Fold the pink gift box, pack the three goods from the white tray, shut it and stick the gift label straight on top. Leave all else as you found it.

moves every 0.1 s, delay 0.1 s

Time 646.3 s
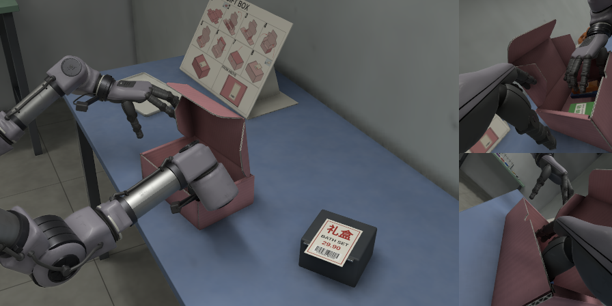C533 R480696504501590544464459584096t513488622i526605624m505606625r484606622l460602603e427660415 L455672541554584494417555509096t515512623i526394624m505394626r484394622l460399604e353666493

R500479498502498501500 L487501528500511497500
R501463499503498501500t501499500 L485496537499514496500
R502455495503499502500t499503502 L488490536498515496500
R504454487503499503500t498504502 L491486530498516495500i500501501
R506457480504499503500 L493484525498516495500
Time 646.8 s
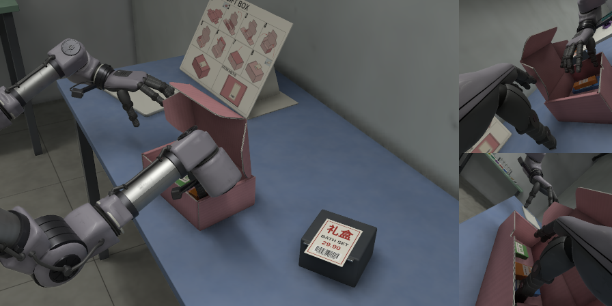C533 R480682502499589546463456582096t517485622i526605624m505606625r484606622l460602603e428659415 L450671554556581483423559524096t515512623i526393624m505394626r484394622l460399604e350657512

R515466473505497505500 L500480516498514496500
R525476467505495508500 L509477507498513496500
R533482461505494510500 L519473495497512496500
R536486461506493510500 L525470486497510497500
R536486468506494509500 L528468482497509497500
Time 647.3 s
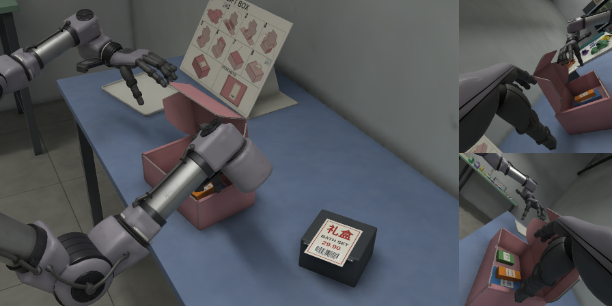C533 R490665487486584553464446576096t515488623i526605624m505606625r484606622l460602603e443657401 L452659560556574464437567540096t515512623i526394624m505394626r484394622l460399604e362637526

R535483478506495509500 L528469482498508497500
R531479497506496507500 L518479489499505498500
R528476514505498505500 L506492497
R523475524504499503500
R521475529504500502500
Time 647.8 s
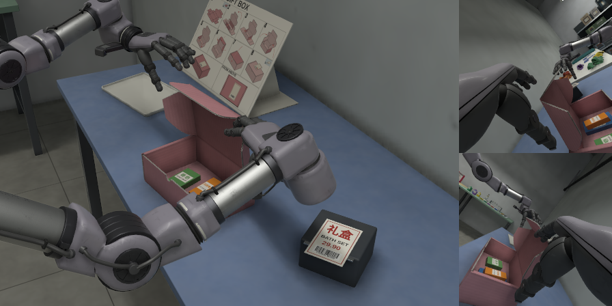C533 R507654480469574560466433566096t515488623i526605624m505606625r484606622l460602603e462640399 L463646553555571456445571545096t515512623i526394624m505394626r484394622l460399604e373626526

R516481524503500501500
R507491512
R501499503 L499501499
hold
R500501500500501500500
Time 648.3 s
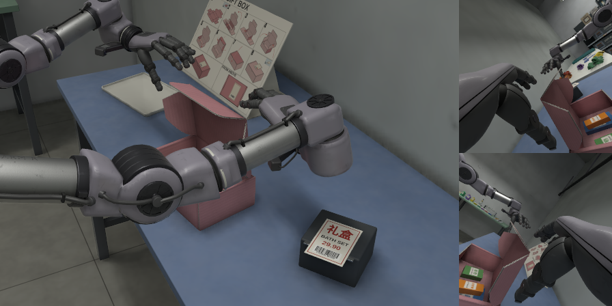C533 R513646490468571563467429563096t515488623i526605624m505606625r484606622l460602603e469621409 L463646553555571456445571544096t515512623i526394624m505394626r484394622l460399604e373626526

hold
hold
hold
R491504509 L509503490500501500500
R482507519500501500500 L517507479
